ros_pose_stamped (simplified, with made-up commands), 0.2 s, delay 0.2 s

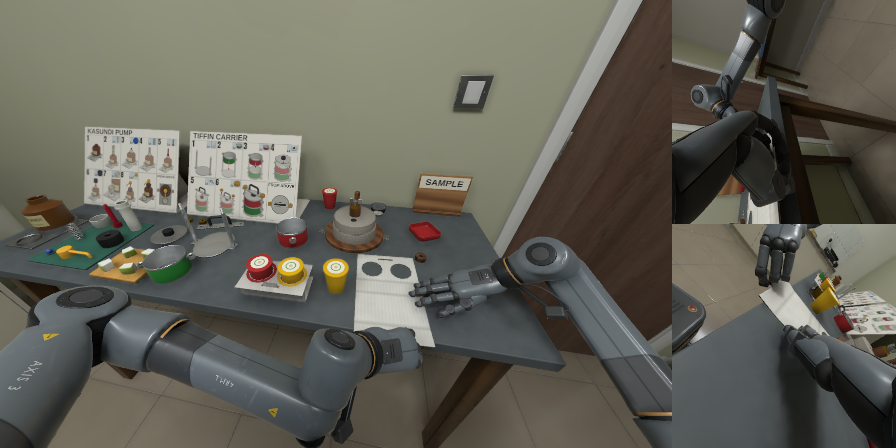R 458 -340 -15, 19 -5 -98, 23 97 -1, 32, tips 58 103 74, 34 146 91, 6 157 96, -21 141 101. L 370 -147 -9, 57 -14 -81, 9 99 -11, 4, tips 18 -32 108, 25 -61 109, 6 -44 75, -13 -40 67. Base. Camera 137 -8 468, 83 -8 -56, -9 -100 0
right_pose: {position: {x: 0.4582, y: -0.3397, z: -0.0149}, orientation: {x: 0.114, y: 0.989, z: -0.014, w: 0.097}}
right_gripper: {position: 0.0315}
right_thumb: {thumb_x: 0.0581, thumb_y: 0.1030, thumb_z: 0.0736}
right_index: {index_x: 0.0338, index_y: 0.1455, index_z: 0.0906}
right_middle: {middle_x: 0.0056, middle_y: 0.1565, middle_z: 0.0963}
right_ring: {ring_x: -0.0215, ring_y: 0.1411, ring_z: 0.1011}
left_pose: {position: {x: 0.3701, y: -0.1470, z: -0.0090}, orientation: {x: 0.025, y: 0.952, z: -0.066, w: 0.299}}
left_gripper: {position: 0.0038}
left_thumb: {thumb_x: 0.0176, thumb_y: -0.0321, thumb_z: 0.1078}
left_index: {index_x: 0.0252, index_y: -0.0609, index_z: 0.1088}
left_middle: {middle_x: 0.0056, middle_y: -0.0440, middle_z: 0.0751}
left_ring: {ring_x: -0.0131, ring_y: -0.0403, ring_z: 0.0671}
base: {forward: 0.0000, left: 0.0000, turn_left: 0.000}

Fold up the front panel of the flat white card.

right_pose: {position: {x: 0.4575, y: -0.3412, z: -0.0239}, orientation: {x: 0.107, y: 0.989, z: -0.044, w: 0.091}}
right_gripper: {position: 0.0162}
right_thumb: {thumb_x: 0.0582, thumb_y: 0.1030, thumb_z: 0.0736}
right_index: {index_x: 0.0328, index_y: 0.1400, index_z: 0.0980}
right_middle: {middle_x: 0.0056, middle_y: 0.1459, middle_z: 0.1083}
right_ring: {ring_x: -0.0215, ring_y: 0.1452, ring_z: 0.0955}
left_pose: {position: {x: 0.3773, y: -0.1483, z: 0.0204}, orientation: {x: 0.024, y: 0.960, z: -0.062, w: 0.270}}
left_thumb: {thumb_x: 0.0175, thumb_y: -0.0322, thumb_z: 0.1077}
left_index: {index_x: 0.0251, index_y: -0.0611, index_z: 0.1088}
left_middle: {middle_x: 0.0056, middle_y: -0.0440, middle_z: 0.0753}
left_ring: {ring_x: -0.0131, ring_y: -0.0397, ring_z: 0.0667}
